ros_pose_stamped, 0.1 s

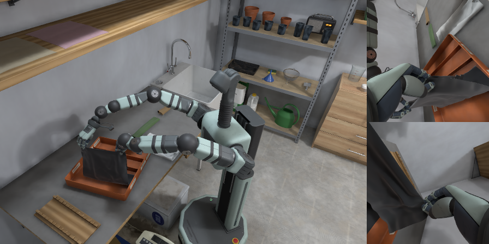R 738 -258 1074, 34 -5 -94, 72 65 23, 0, tips 13 41 102, 18 51 107, 3 46 105, -11 42 102. L 574 -138 1070, 36 -8 -93, 31 95 4, 0, tips 15 -40 101, 18 -50 106, 4 -46 104, -11 -42 103. Base. Camera 668 846 2039, -32 -71 -62, -92 39 3
right_pose: {position: {x: 0.7376, y: -0.2579, z: 1.0740}, orientation: {x: 0.414, y: 0.893, z: 0.052, w: 0.166}}
right_gripper: {position: 0.0000}
right_thumb: {thumb_x: 0.0134, thumb_y: 0.0411, thumb_z: 0.1016}
right_index: {index_x: 0.0183, index_y: 0.0513, index_z: 0.1065}
right_middle: {middle_x: 0.0035, middle_y: 0.0457, middle_z: 0.1047}
right_ring: {ring_x: -0.0106, ring_y: 0.0415, ring_z: 0.1022}
left_pose: {position: {x: 0.5737, y: -0.1378, z: 1.0697}, orientation: {x: 0.160, y: 0.969, z: -0.011, w: 0.187}}
left_gripper: {position: 0.0000}
left_thumb: {thumb_x: 0.0155, thumb_y: -0.0401, thumb_z: 0.1010}
left_index: {index_x: 0.0184, index_y: -0.0500, index_z: 0.1056}
left_middle: {middle_x: 0.0043, middle_y: -0.0460, middle_z: 0.1043}
left_ring: {ring_x: -0.0105, ring_y: -0.0422, ring_z: 0.1026}
base: {forward: 0.0000, left: 0.0000, turn_left: 0.000}

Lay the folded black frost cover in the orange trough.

right_pose: {position: {x: 0.7435, y: -0.2521, z: 1.0668}, orientation: {x: 0.415, y: 0.892, z: 0.061, w: 0.168}}
right_thumb: {thumb_x: 0.0145, thumb_y: 0.0492, thumb_z: 0.0981}
right_index: {index_x: 0.0172, index_y: 0.0379, index_z: 0.1019}
right_middle: {middle_x: 0.0038, middle_y: 0.0419, middle_z: 0.1029}
right_ring: {ring_x: -0.0106, ring_y: 0.0414, ring_z: 0.1022}
left_pose: {position: {x: 0.5780, y: -0.1316, z: 1.0619}, orientation: {x: 0.161, y: 0.968, z: -0.004, w: 0.191}}
left_thumb: {thumb_x: 0.0170, thumb_y: -0.0642, thumb_z: 0.0857}
left_index: {index_x: 0.0161, index_y: -0.0270, index_z: 0.0946}
left_middle: {middle_x: 0.0039, middle_y: -0.0375, middle_z: 0.0994}
left_ring: {ring_x: -0.0105, ring_y: -0.0423, ring_z: 0.1024}
